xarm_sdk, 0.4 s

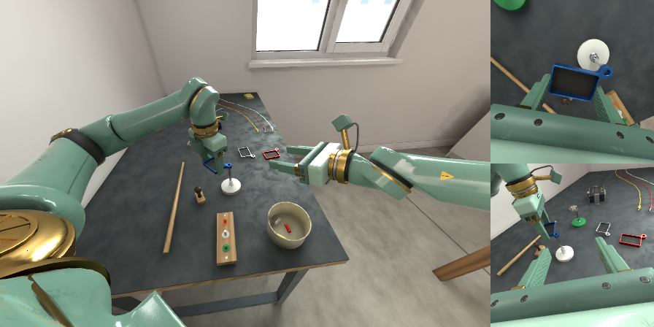R 545 151 186, 14 93 -34, 99 -15 0, 71. L 481 350 105, 2 0 -100, -14 -99 0, 64. Camera 217 47 449, 63 42 -65, 56 -83 0
right.set_servo_cartesian([544.9, 150.8, 186.1, 179.5, -70.1, 81.9])
right.set_gripper_position(549)
left.set_servo_cartesian([480.7, 349.7, 104.9, -179.8, -1.1, -8.3])
left.set_gripper_position(496)

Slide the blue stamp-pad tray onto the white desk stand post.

right.set_servo_cartesian([544.8, 150.9, 186.1, 179.5, -70.1, 81.9])
left.set_servo_cartesian([481.3, 350.0, 90.2, -179.8, -1.2, -8.3])
left.set_gripper_position(419)
